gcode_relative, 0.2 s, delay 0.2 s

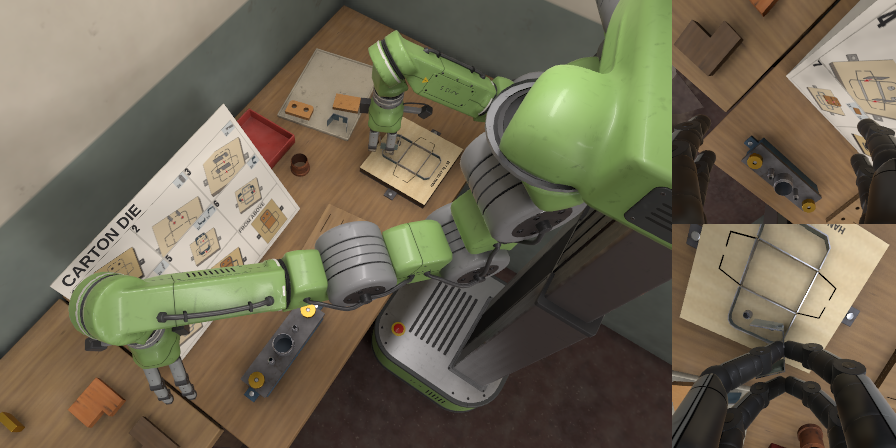R 371 -13 79, 0 0 -100, -46 89 0, 0, tips 19 -5 145, 18 6 146, -18 6 145, -18 -4 145. L 402 580 164, 0 0 -100, 71 -71 0, 126, tips 18 74 147, 18 -74 147, -18 -74 147, -18 74 147. Base. Camera 95 561 979, 25 -35 -90, -82 -57 0

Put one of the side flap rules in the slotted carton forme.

T1 G91 G1 X-17.1 Y7.9 Z-15.3 A-0.2 B-0.4 C-8.5 S0.0
